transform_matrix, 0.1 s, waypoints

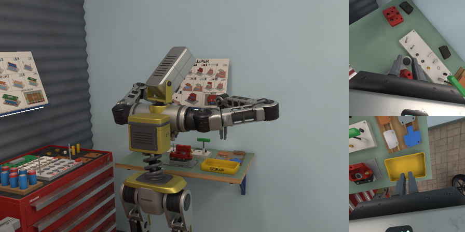R 322 -237 181, 14 1 -99, 4 -100 0, 9. L 377 88 144, 43 37 -82, 65 -76 0, 26. Base. Camera -1371 -723 651, 89 41 -20, 41 -91 -1
right matrix: 0.990 0.043 0.137 0.322 0.042 -0.999 0.007 -0.237 0.137 -0.001 -0.991 0.181; gripper: 0.009
left matrix: 0.621 0.654 0.433 0.377 0.536 -0.757 0.373 0.088 0.572 0.000 -0.820 0.144; gripper: 0.026
base: 0.000 0.000 0.000

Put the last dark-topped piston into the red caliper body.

right matrix: 0.989 0.052 0.138 0.322 0.051 -0.999 0.007 -0.237 0.139 0.001 -0.990 0.182
left matrix: 0.627 0.646 0.436 0.336 0.529 -0.764 0.371 0.059 0.572 -0.002 -0.820 0.134; gripper: 0.000
base: 0.000 0.000 -0.001
